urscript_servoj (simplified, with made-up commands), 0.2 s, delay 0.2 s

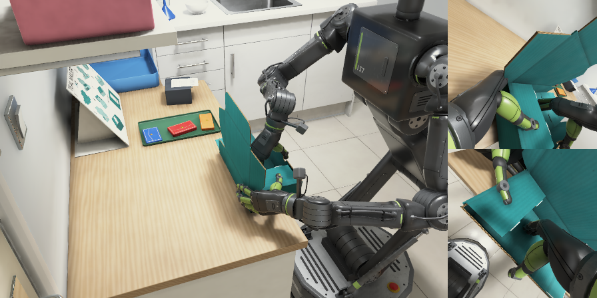R joints 45 19 -66 108 35 -99 57, 385 -19 837, -33 -10 -94, 91 21 -34, 96, tips 14 -9 122, 21 106 124, 3 104 126, -13 107 122, -28 104 102. L joints 13 28 -20 91 91 -50 23, 471 76 872, -19 -95 -26, -97 15 18, 96, tips 19 12 122, 22 -106 124, 4 -107 125, -12 -107 121, -27 -107 101. Torso joints 436. Base. Camera 802 830 1589, -24 -78 -59, -95 31 -3
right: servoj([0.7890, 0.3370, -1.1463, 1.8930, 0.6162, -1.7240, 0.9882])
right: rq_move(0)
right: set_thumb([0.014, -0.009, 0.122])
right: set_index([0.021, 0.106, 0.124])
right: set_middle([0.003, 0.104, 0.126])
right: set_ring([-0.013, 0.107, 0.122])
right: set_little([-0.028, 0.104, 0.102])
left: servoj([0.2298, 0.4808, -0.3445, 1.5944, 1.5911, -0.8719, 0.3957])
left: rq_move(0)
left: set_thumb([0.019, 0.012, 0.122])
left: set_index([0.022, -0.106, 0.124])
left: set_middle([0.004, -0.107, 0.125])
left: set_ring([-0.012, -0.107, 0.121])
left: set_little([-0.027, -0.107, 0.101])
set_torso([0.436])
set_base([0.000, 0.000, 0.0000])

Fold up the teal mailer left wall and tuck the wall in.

right: servoj([0.7808, 0.3327, -1.1444, 1.8555, 0.6549, -1.7222, 0.9691])
right: set_thumb([0.015, -0.008, 0.123])
right: set_index([0.021, 0.107, 0.123])
right: set_middle([0.005, 0.109, 0.127])
left: servoj([0.2397, 0.4758, -0.3773, 1.6049, 1.5328, -0.8563, 0.4107])
left: set_thumb([0.013, 0.008, 0.123])
left: set_index([0.021, -0.108, 0.123])
left: set_middle([0.004, -0.106, 0.125])
left: set_little([-0.029, -0.103, 0.103])
set_base([0.000, 0.000, -0.0003])
